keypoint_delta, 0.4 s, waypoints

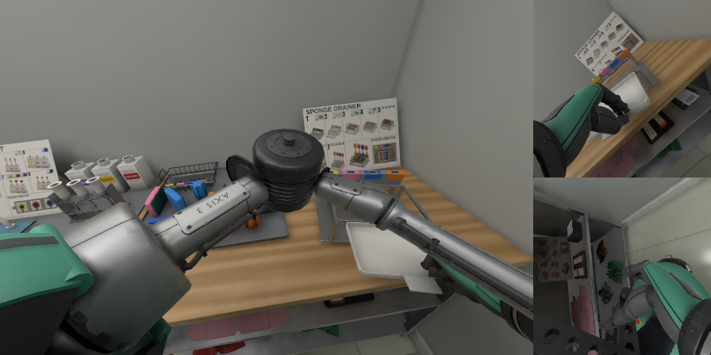R 191 700 -206, -42 9 90, 68 69 25, 96, tips 15 -12 123, 21 106 124, 4 106 125, -13 107 122, -28 104 102. L 290 364 155, 0 97 25, -12 25 -96, 0, tips 16 -42 123, 24 -53 126, 6 -53 125, -10 -43 56, -22 -42 51. Base. Head 32 28. Camera 1282, -5 58 81, 100 8 0

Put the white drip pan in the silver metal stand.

R500500500500500500500499500t500500500i500500500m500500500r500500500l500500500 L499575502502498505502498505t505463477i493524487m498521486r500500500l501501501 B500500500 E499500
